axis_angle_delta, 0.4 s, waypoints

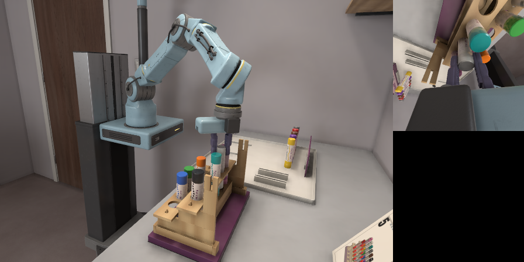R 598 -342 163, 0 0 -100, -76 -65 0, 25. Base. Camera 768 -894 382, -40 87 -28, 90 43 4

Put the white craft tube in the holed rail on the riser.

position: 0.0 0.0 -0.7; rotation: -0.59 -0.81 0.01 0.1; gripper: 0.0
base: 0.0 -0.1 0.0
